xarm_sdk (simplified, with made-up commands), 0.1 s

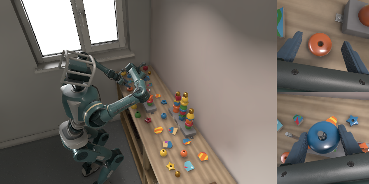R 559 -47 259, 69 5 -72, 7 -100 0, 55. L 521 179 73, 67 -21 -72, -29 -96 0, 74. Base. Camera -222 -1103 1166, 43 65 -63, 82 -57 -3
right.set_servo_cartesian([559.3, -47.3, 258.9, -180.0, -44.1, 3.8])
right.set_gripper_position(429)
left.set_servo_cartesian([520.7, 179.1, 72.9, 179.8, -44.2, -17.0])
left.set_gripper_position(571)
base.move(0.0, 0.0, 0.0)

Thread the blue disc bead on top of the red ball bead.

right.set_servo_cartesian([559.3, -47.3, 221.9, -179.9, -44.2, 3.8])
right.set_gripper_position(352)
left.set_servo_cartesian([520.4, 179.1, 72.9, 179.9, -44.2, -17.0])
